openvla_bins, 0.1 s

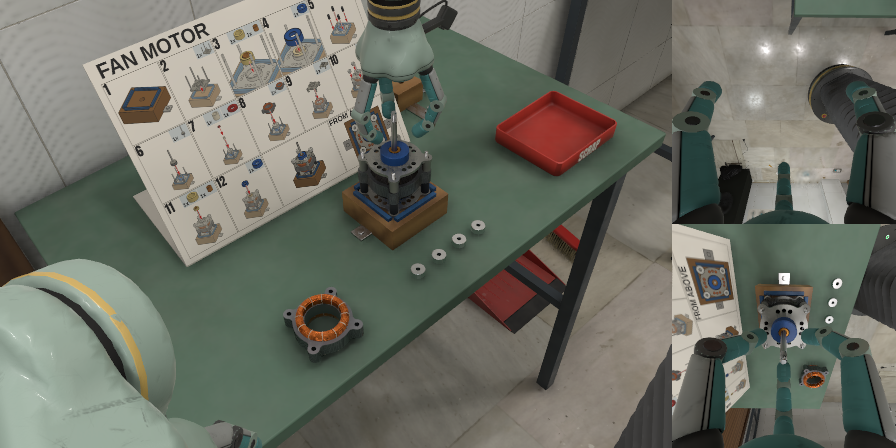R 77 -132 824, 7 69 72, 18 70 -69, 46, tips 0 -31 146, 27 16 146, -27 15 146. L -94 222 414, 8 69 72, 35 -70 63, 142, tips 0 82 147, 71 -41 147, -71 -41 147. Base. Camera 676, -7 -69 -72

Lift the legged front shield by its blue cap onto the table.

128 128 128 128 128 128 82 128 128 128 128 128 128 128 128 128 128 128 128 128 128 128 255 128 128 128 128 128 128 128 128 128 128 128 128
